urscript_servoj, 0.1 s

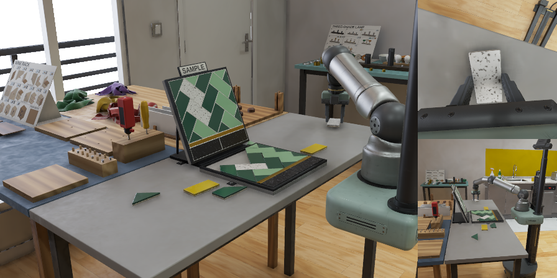R joints 35 67 -40 52 39 72 3, 481 -539 29, 0 0 -100, -94 -35 0, 50. Torso joints 523. Base. Camera -406 1235 581, 64 -70 -31, -74 -67 -3
servoj([0.6037, 1.1664, -0.7037, 0.9100, 0.6764, 1.2553, 0.0457])
rq_move(139)
set_torso([0.523])
set_base([0.000, 0.000, 0.0000])

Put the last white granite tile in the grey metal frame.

servoj([0.5628, 1.1071, -0.7158, 0.9799, 0.6654, 1.2559, 0.0698])
rq_move(162)
